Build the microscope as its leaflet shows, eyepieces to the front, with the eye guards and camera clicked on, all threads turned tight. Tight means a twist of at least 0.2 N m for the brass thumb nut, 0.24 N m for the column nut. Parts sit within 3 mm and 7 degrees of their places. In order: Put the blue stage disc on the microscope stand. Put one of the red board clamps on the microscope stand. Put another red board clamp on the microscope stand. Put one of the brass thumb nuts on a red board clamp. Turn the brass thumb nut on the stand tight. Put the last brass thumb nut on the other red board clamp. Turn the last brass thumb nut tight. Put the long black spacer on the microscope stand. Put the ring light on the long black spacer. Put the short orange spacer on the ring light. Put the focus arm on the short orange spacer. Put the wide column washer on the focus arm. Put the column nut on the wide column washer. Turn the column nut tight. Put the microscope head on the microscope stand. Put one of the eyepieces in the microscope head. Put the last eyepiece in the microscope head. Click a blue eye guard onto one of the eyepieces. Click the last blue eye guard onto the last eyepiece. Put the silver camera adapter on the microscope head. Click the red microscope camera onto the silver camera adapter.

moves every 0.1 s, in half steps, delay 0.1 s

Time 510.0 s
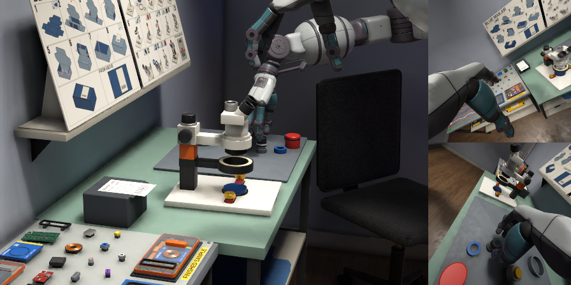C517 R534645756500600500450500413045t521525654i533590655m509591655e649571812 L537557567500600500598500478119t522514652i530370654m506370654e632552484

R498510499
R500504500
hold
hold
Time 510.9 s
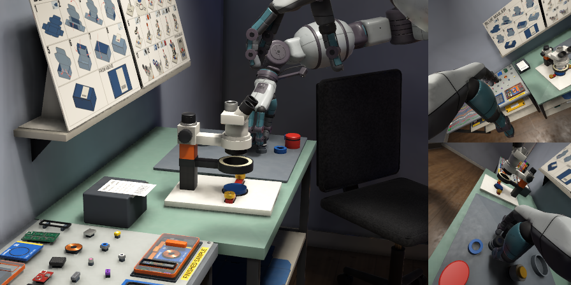C517 R534648756500600500450500413035t521530654i533586655m509587655e649572812 L538557567500600500598500478119t522514652i530370654m506370654e632552484

Rt500505500i500494500m500495500
Rt500505500i500494500m500495500
Rt500500499i500499500m500495500
Rm500495500
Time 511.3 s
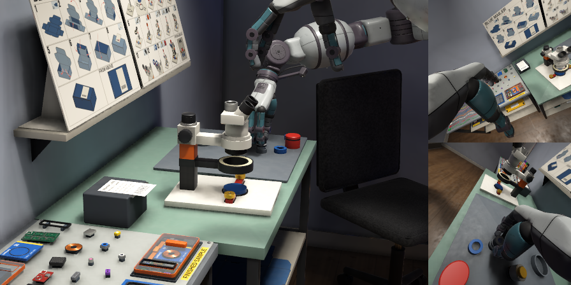C517 R534648756500600500450500413025t521535654i533580655m509581655e649572812 L538557567500600500598500478119t522514652i530370654m506370654e632552484

Rm500495500
Rt500503499i500497499m500499499
Rt501509499i500494499m500498499
Rt501514497i499493498m499496497
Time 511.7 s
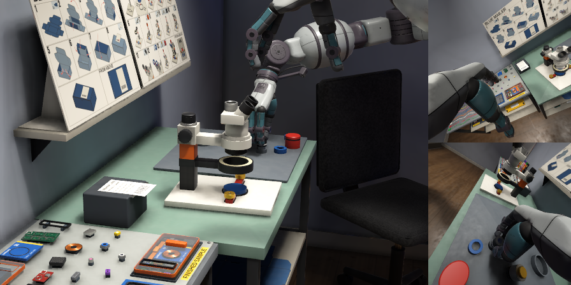C517 R534648756500600500450500413024t521533653i533579655m509576655e649572812 L538557567500600500598500478119t522514652i530370654m506370654e632552484

hold
Rt501509498i499494498m500497498
Rm500497499
hold
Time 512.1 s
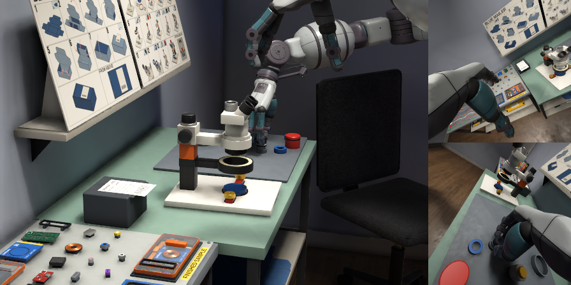C517 R534648756500600500450500413021t521536653i534579655m509576653e649572812 L538557567500600500598500478119t522514652i530370654m506370654e632552484

hold
R500484500
R500468497
R499446492499504502500
